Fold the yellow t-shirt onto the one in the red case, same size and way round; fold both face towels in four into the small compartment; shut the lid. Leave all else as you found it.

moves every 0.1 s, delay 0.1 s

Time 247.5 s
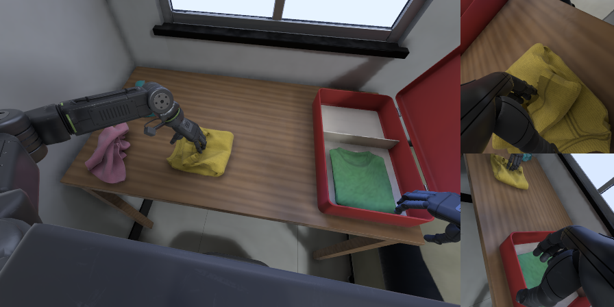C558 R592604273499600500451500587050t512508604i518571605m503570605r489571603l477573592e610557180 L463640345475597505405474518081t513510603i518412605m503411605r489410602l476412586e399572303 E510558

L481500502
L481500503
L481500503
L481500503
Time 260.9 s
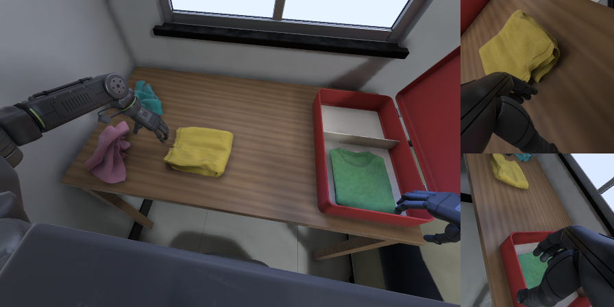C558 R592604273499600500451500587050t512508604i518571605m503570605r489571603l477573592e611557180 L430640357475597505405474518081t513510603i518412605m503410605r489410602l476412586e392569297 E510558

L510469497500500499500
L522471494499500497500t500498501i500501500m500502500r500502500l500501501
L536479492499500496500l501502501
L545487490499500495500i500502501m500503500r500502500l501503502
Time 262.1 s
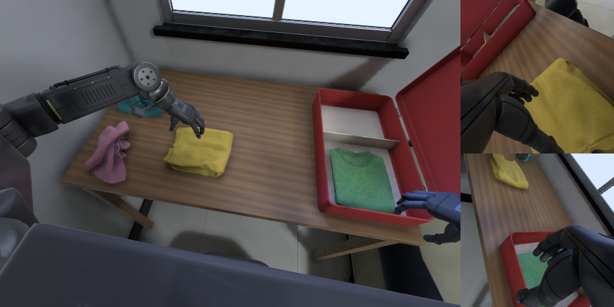C558 R592604273499600500451500587050t512508604i518571605m503570605r489571603l477573592e611557180 L467625348489599503402488518075t513503605i518416606m503416605r489416602l476416588e398568302 E510558

L551496487499500493500t499504498i500499499l500499500e521506515
L550496488499500494500t499501499i500498498m500502500l500502501
L543496489499500495500i500496498
L533497492499500496500i500497498
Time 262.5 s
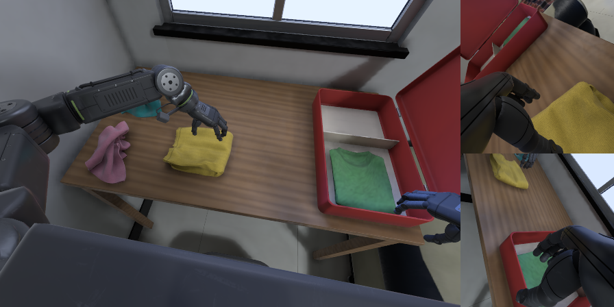C558 R592604273499600500451500587050t512508604i518571605m503570605r489571603l477573592e611557180 L485624344496600501402496518071t513503604i518420607m503418605r489418602l476417588e405571307 E510558

L519498495i500497498
L508499497500500498500i500497498
Lt500495501i500494499m500501500
L499499499t501489501i500497499m500503500
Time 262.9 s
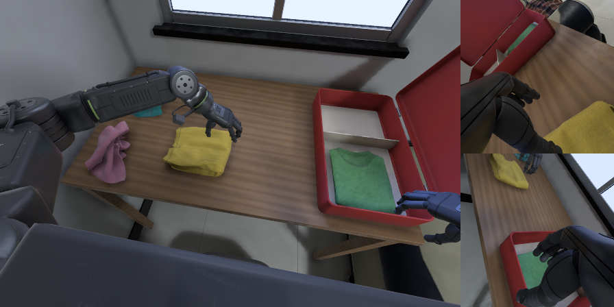C558 R592604273499600500451500587050t512508604i518571605m503570605r489571603l477573592e610557180 L494623342499600500402499518070t512502604i517421607m503419605r489418602l476419589e409572310 E510558

Lt500501500i500498498m501500500
Li500501499m500499500
Lt500506499i500501499
L499503499t500501500i500502500m500501500r500502501l500501500
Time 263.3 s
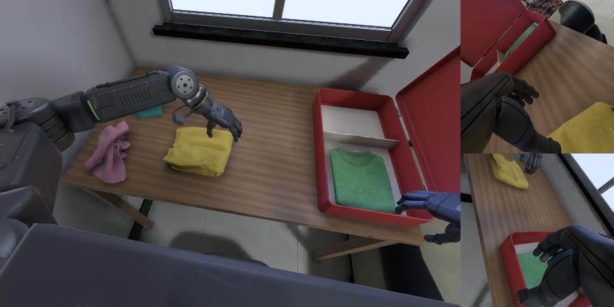C558 R592604273499600500451500587050t512508604i518571605m503570605r489571603l477573592e610557180 L494623342500600500402500518068t512500605i517419605m504420605r489418602l476419589e409572310 E510558

L498508499500501501500t500495500m500502500
L498516499501501503500t500498500i500502500r500503500
L498524499501502505500t500496500i500503500r500503500l500502501
L498529499501502506500t501490500i500507500m500504500r500505500l500504502
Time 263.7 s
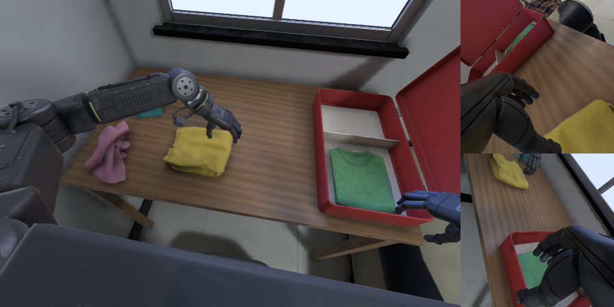C558 R592604273499600500451500587050t512508604i518571605m503570605r489571603l477573592e610557180 L494625342499600500402499519065t512499605i517421605m503421605r489420602l476420589e410573310 E510558

L497532498501502506500t500497500i500504500m500505500
L498530498501502505500t500498500i500504500m500505500r500504500l500504501
L498525499t500496500i500503500m500502500
L499520499501501502500t500501500i500501500m500501500
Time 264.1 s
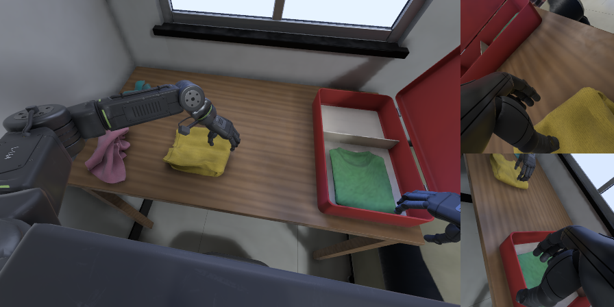C558 R592604273499600500451500587050t512508604i518571605m503570605r489571603l477573592e610557180 L493636342492600502403492521055t513494605i517426605m503426605r489425602l477424591e413577310 E510558

L499516499t500501500
L499513499
L499511499
L499511499
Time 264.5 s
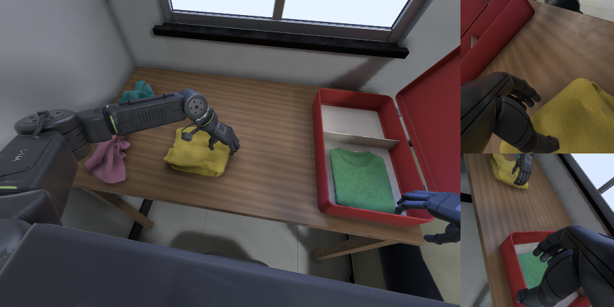C558 R592604273499600500451500587050t512508604i518571605m503570605r489571603l477573592e610557180 L493642342490599502403490522054t513494605i517427605m503427605r489427602l476425591e414579309 E510558

L499511499
L499510499
L500508499
L500506499
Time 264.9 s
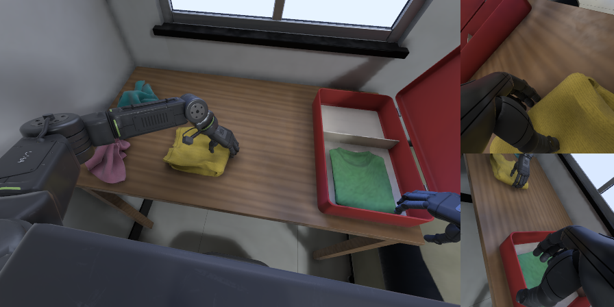C558 R592604273499600500451500587050t512508604i518571605m503570605r489571603l477573592e610557180 L493646342490599502403490522054t513494605i517427605m503427605r489427602l476425591e415581309 E510558

hold
L499501500
hold
hold
L499501499i500501500r500504500l500504501
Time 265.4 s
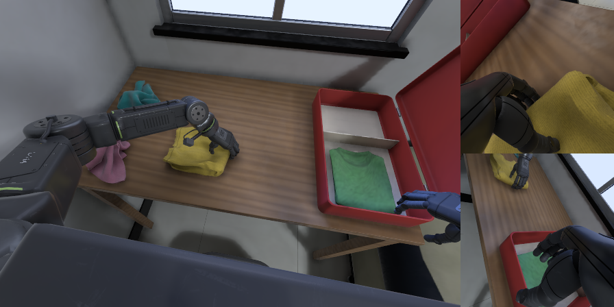C558 R592604273499600500451500587050t512508604i518571605m503570605r489571603l477573592e610557180 L493648342490599502403490522055t513494605i517427605m503427605r489427602l476425591e416582309 E510558

L499502499t500494500i500503500m500502500r500506500l500506500
Lt500499500i500502500r500502500l500503500
Lt500496500i500503500m500505500r500501500
Lt500492500i500504500m500502500r500503500l500502500
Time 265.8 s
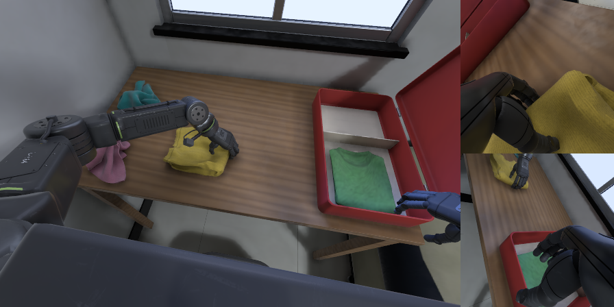C558 R592604273499600500451500587050t512508604i518571605m503570605r489571603l477573592e610557180 L493648342490599503403489522052t513494605i517429605m503428605r489431602l477430592e416582309 E510558

L499501500t501482498i500509499m500504499
Lt501473495i500513498m500506499r500504500l500504500
Lt502474495i500512498m500508499r500505500l500504500
Lt501483496i500509499m500508499r500507500l500507500
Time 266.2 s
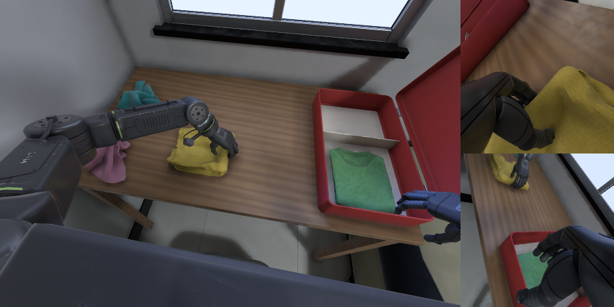C558 R592604273499600500451500587050t512508604i518571605m503570605r489571603l477573592e611557180 L493648342490599503403489522028t513478603i517440604m503434604r489434602l477433592e416582309 E510558

Lt501494499r500507500l500507500
Lt500501501i500501501m500502501r500504500l500503500
Lt499509502i500495501m500498501r500498500l500498500
Lt499513502i500492501m500496501r500495500l500495500
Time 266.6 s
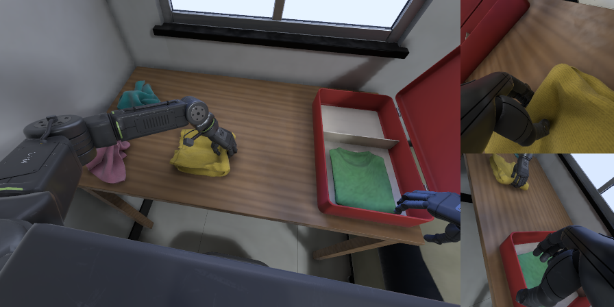C558 R592604273499600500451500587050t512508604i518571605m503570605r489571603l477573592e610557180 L493648342490599503403490522017t513471602i517444605m503440604r489441602l477439592e416582309 E510558

Lt499514503
Lt499513502
Lt500511501
Lt500510501
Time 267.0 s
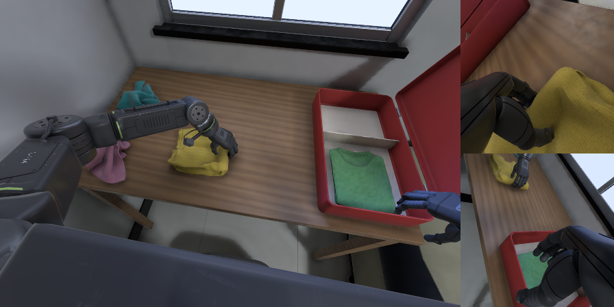C558 R592604273499600500451500587050t512508604i518571605m503570605r489571603l477573592e610557180 L493648342490599503403490522034t512483604i517437605m503436605r489436602l476435592e416582309 E510558

Lt500502500i500502500m500502500r500502500l500502500
Lt501491500i500504500m500501500r500506500l500505500
Lt501481497i500508499m500503500
Lt502473493i500511497m500505498
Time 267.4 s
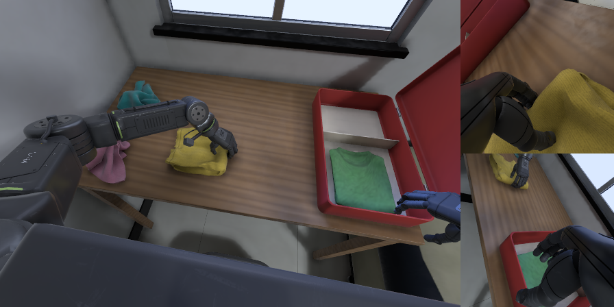C558 R592604273499600500451500587050t512508604i518571605m503570605r489571603l477573592e610557180 L493648342490599503403489522034t512485604i517439605m503438605r489439602l476438592e416582309 E510558

Lt502475493i500511498m500507499r500503500l500503500
Lt502484495m500506499r500504500l500504500
Lt501495499i500504500m500503500r500504500l500505500
Lt501497499m500502500r500505500l500505500
